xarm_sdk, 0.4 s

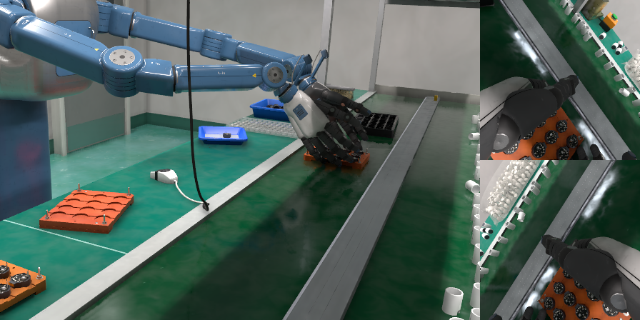R 1084 153 847, 48 79 -39, 54 -61 -58, 24, tips 98 125 123, 43 165 166, 8 176 176, -27 170 165, -61 145 144. L 1081 178 845, 47 -77 -44, -54 -64 54, 25, tips 97 -124 123, 43 -165 166, 8 -176 176, -28 -173 165, -63 -146 143. Camera 1417 -1419 1196, -37 88 -28, 91 40 5
right.set_servo_cartesian([1084.1, 153.0, 847.2, -123.8, -45.6, -5.7])
right.set_gripper_position(150)
right.move_thumb(97.6, 124.9, 123.0)
right.move_index(43.2, 164.7, 166.5)
right.move_middle(8.0, 175.9, 176.2)
right.move_ring(-26.9, 170.4, 165.4)
right.move_little(-60.9, 144.5, 143.5)
left.set_servo_cartesian([1080.7, 177.6, 844.9, 128.8, -45.8, 1.3])
left.set_gripper_position(155)
left.move_thumb(97.5, -124.4, 123.1)
left.move_index(42.8, -164.8, 166.4)
left.move_middle(7.6, -176.3, 176.4)
left.move_ring(-27.6, -172.8, 164.7)
left.move_little(-62.6, -145.9, 142.8)

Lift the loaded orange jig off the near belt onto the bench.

right.set_servo_cartesian([1084.7, 163.3, 852.8, -120.7, -45.2, -7.6])
right.move_index(43.2, 164.9, 166.4)
right.move_middle(8.0, 175.9, 175.8)
right.move_ring(-29.6, 162.7, 169.5)
right.move_little(-61.8, 137.9, 146.2)
left.set_servo_cartesian([1081.4, 168.0, 847.7, 125.5, -45.3, 3.4])
left.move_thumb(97.2, -125.0, 123.4)
left.move_index(42.8, -164.8, 166.5)
left.move_middle(7.6, -176.7, 176.2)
left.move_ring(-30.8, -162.3, 169.6)
left.move_little(-61.8, -138.3, 145.6)
